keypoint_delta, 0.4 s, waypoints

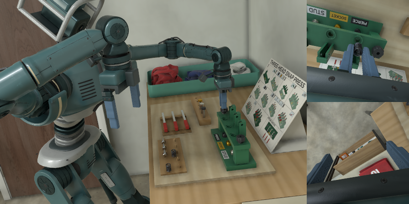R -109 325 726, 0 100 0, 38 0 92, 110. L 223 551 1203, 0 100 0, -3 0 100, 18. Base. Camera 735, -5 39 92, 99 12 0

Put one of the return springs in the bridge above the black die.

R500500500 L501522501502501482500501518 B500500500
